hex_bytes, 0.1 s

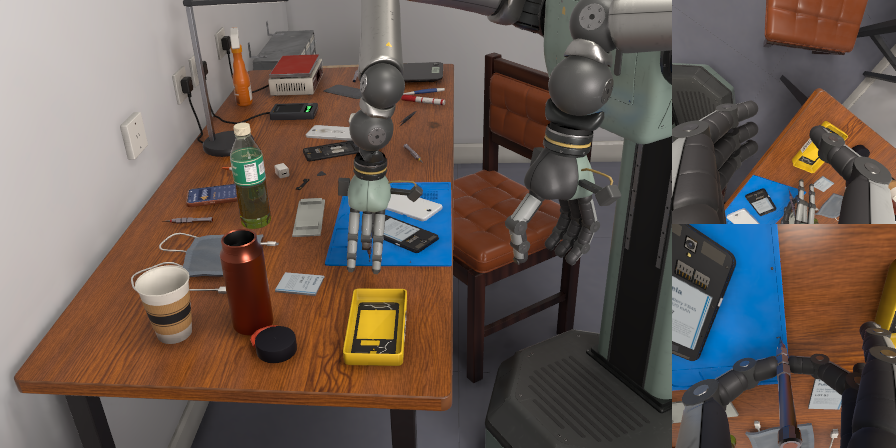R 4 718 1181, -8 100 1, -14 0 -99, 5, tips 0 -13 129, 23 81 144, 0 10 131, -23 81 144. L 245 554 861, -16 98 -8, -90 -18 -40, 52, tips 0 36 145, 23 -34 146, 0 -34 146, -23 -34 146. Base. Camera 770, -4 49 87, 100 8 0

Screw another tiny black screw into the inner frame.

7FE808800800800800FFF80080080080080080080080080080080080080080080080080080095C800800800800800800800800800800800800800800800
